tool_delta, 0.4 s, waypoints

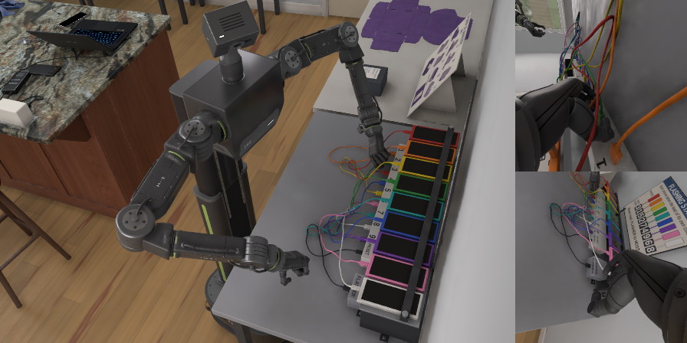R -26 1185 748, 15 97 -21, 80 0 60, 22, tips 13 16 90, 13 63 91, 5 37 62, -8 34 56, -18 33 50. L 325 1349 1313, 60 72 -34, 49 0 87, 16, tips 14 -19 90, 14 -59 92, 6 -37 63, -9 -34 56, -18 -33 50. Base. Camera 1370, -8 71 70, 99 11 0

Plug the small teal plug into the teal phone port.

R500500500500500500501t500499500i500500500m500500500r500500500l500500500 L501500503500500500499t500501501i500500500m500500499r500500500l501500499
